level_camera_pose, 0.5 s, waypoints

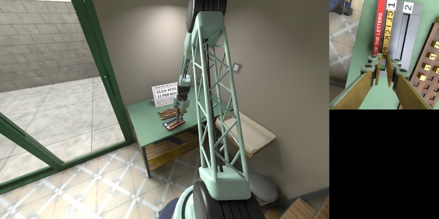R 142 749 758, 0 100 0, -57 0 82, 13. Base. Camera 804, 0 64 77, 100 0 0
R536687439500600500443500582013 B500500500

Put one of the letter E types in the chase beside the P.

R535690439500600500443500582023
